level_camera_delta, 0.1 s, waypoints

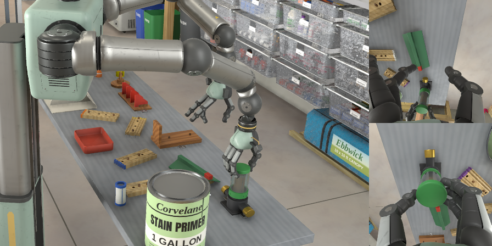R 245 890 1648, 0 100 0, -89 0 -46, 53, tips 0 -34 144, 23 29 146, 0 37 147, -23 28 146. L 166 826 1903, -7 100 -2, 92 7 38, 60, tips 0 40 145, 23 -103 129, 0 -38 147, -23 -103 129. Base. Camera 1901, 3 41 91, 100 -6 0

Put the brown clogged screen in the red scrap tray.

R500498500500469500486t500532488i500483495m500472493r500486496 L500500500500502500501t500501500i500500500m500500500r500500500 B500500500
